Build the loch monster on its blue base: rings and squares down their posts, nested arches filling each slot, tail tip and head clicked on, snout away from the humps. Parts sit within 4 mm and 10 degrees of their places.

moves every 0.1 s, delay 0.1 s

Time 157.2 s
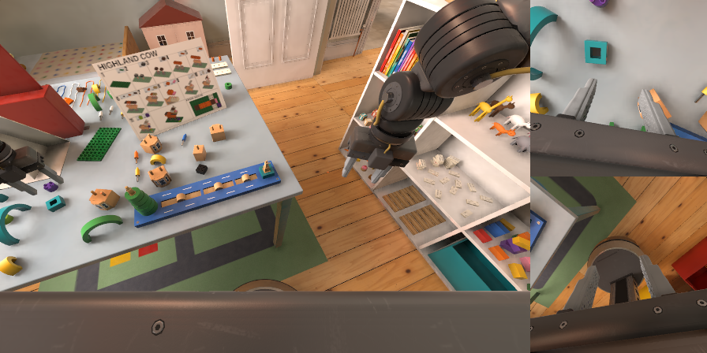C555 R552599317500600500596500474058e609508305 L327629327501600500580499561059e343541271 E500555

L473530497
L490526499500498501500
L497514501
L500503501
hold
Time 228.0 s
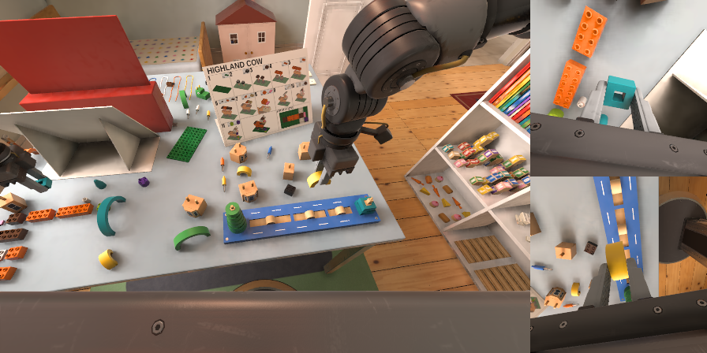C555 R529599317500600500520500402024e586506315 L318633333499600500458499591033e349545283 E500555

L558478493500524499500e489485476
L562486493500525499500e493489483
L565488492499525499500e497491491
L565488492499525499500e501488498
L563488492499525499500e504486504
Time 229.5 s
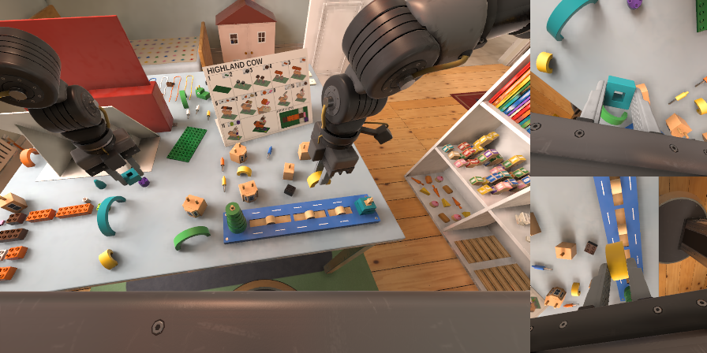C555 R529599317500600500520500402024e586507315 L409609323499600501575500566033e361520292 E500555

L565488491499526499500
L564488491499525499500
L563489492500525499500e555482527
L563489492500525500500
L558489493500523500500
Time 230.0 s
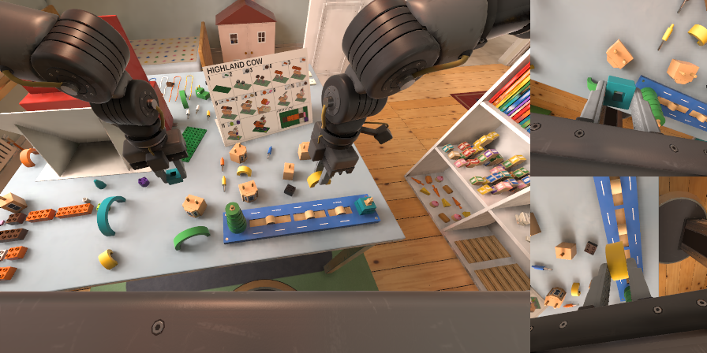C555 R529599317500600500520500402024e586506315 L441603319500600500596500528033e386511308 E500555

L546491494499518499500
L530494496499512499500
L513498498
hold
hold
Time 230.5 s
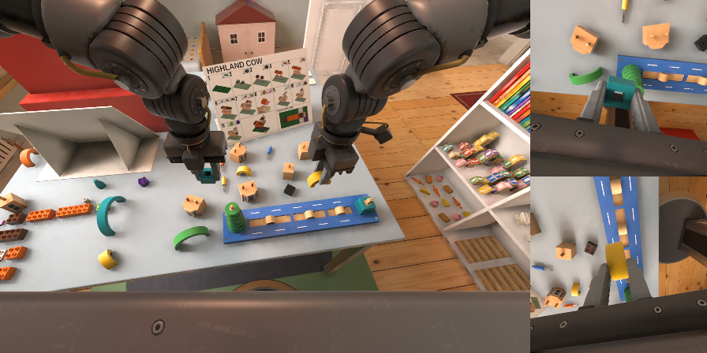C555 R529599317500600500520500402024e586506315 L461599316500600500600500501033e404506315 E500555

hold
B500500499
B500500493
B500500482
B499500468
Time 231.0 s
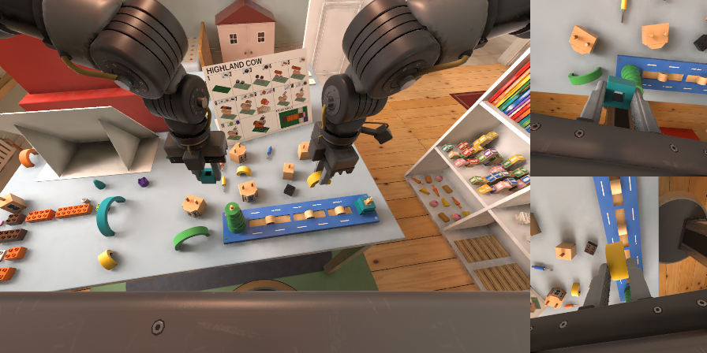C555 R529599317500600500520500402024e586506315 L461599316500600500600500501033e404506315 E500555

R502500500 L502499500 B499500456
B499500446
R502500499 L502499500 B499500437
L501500500 B498500429
B498500425
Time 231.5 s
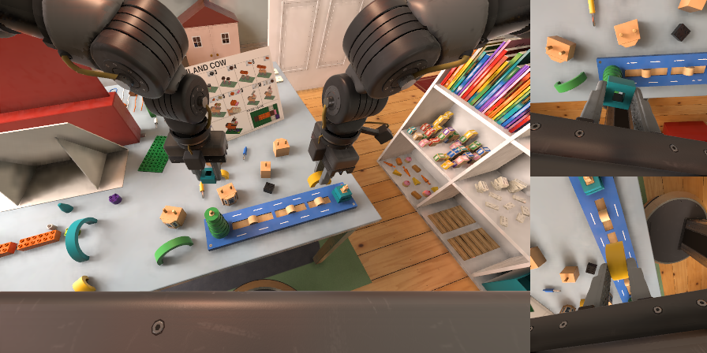C555 R529599317500600500520500402024e589506313 L461599316500600500600500501033e407506317 E500555

B498500423
B498500423
B498500425
B498500429
B499500436
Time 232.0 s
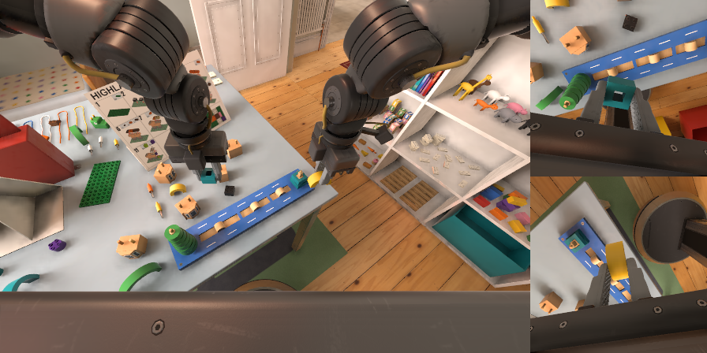C555 R529599317500600500520500402024e589506312 L462599316500600500600500501033e407506317 E500555

B499500444
B499500455
B499500467
B499500480
R498499500 L498500499
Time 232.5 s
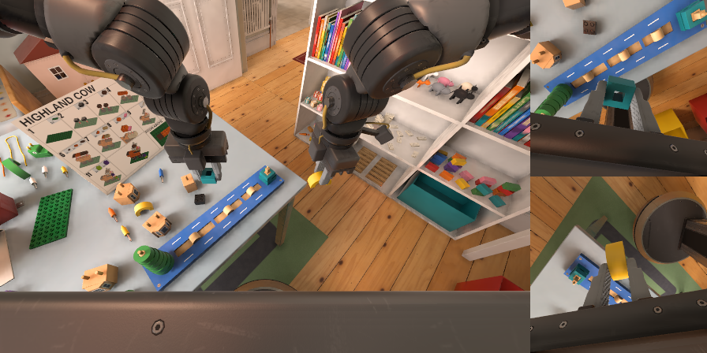C555 R529599317500600500520500402024e586506315 L461599316500600500600500501033e404506315 E500555

hold
hold
hold
hold
L502501502500499500500
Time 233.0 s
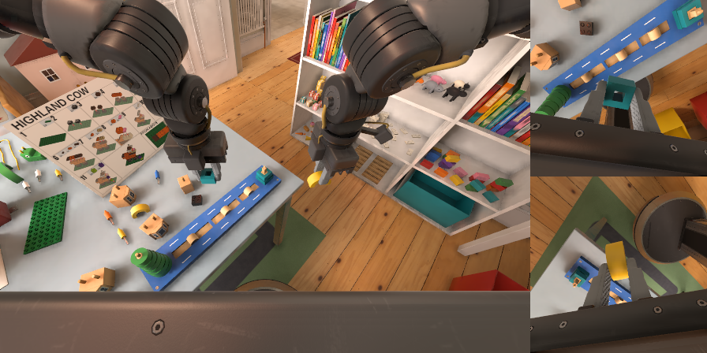C555 R529599317500600500520500402024e586506315 L461599316500600500600500501033e405506315 E500555

L511508511500492500500
L522516523500485500500
L533523534501478500500
L539528540501474500500
L541530542501472500500
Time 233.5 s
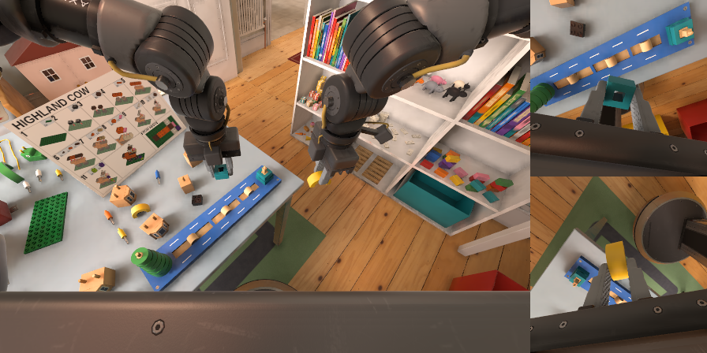C555 R529599317500600500520500402024e586506315 L469604324500600499598500520033e413512320 E500555

L541530543502471500500
L540530542502470500500
L539531540502471500500
L530531530502479500500e541526503
L519529519501489500500e528521501
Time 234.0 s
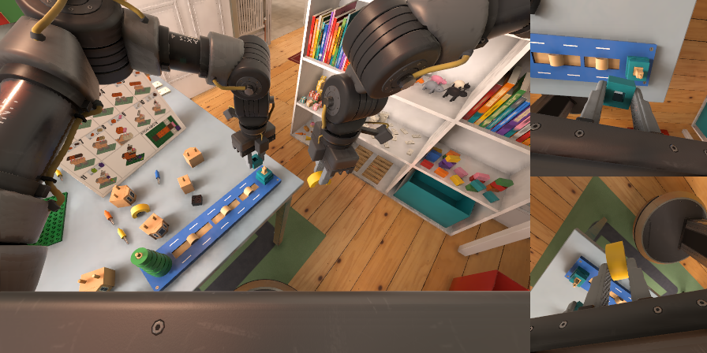C555 R529599317500600500520500402024e586506315 L488618344499600500579501561033e437528326 E500555

L508518509501495500500e512515501
L502507503e503508501
hold
hold
hold
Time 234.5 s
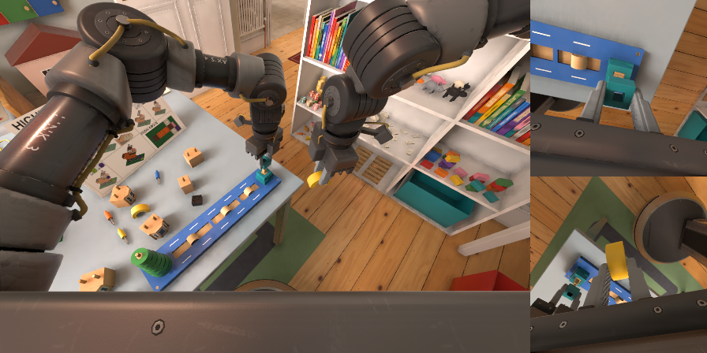C555 R529599317500600500520500402024e586507315 L494628351499600501568500573033e444534327 E500555

hold
L500509500
L500517500500501500500
L500520500
L500516500
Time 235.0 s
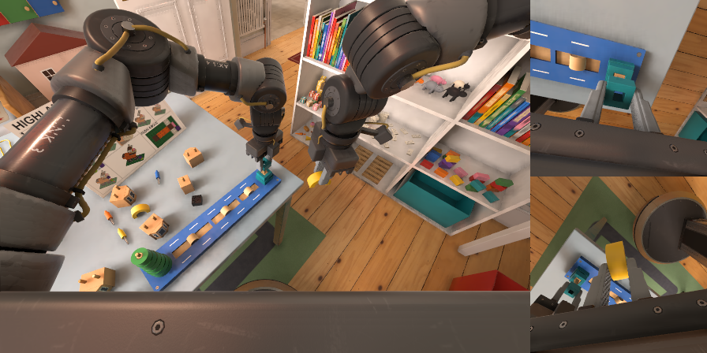C555 R529599317500600500520500402024e586507315 L494631351499600501569500573033e445537327 E500555

L500514500
L500513499
L500509500
L500503500
hold
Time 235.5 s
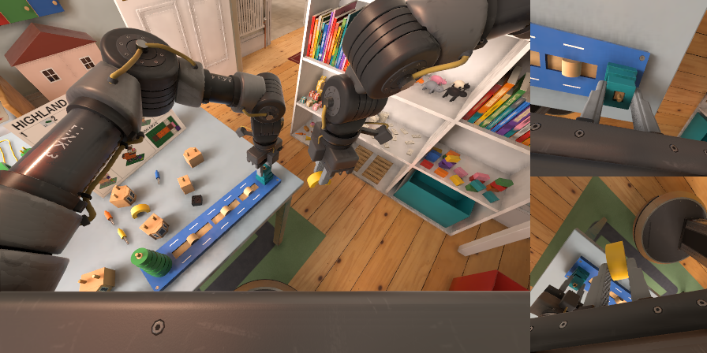C555 R529599317500600500520500402024e586506315 L494638350499600501569500572033e445542327 E500555

hold
hold
L500500500500500500513
hold
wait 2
L500497500
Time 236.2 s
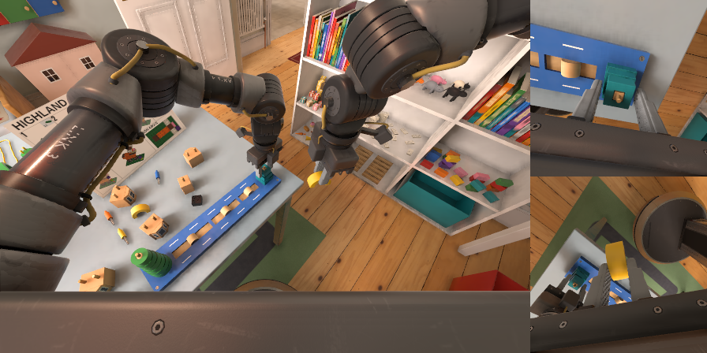C555 R529599317500600500520500402024e586506315 L494639351499600501569500572046e445542327 E500555

L500483500
L498468499
L489455496500501500500e484463497
L477452490500503500500e470459496
L462461484500505500500
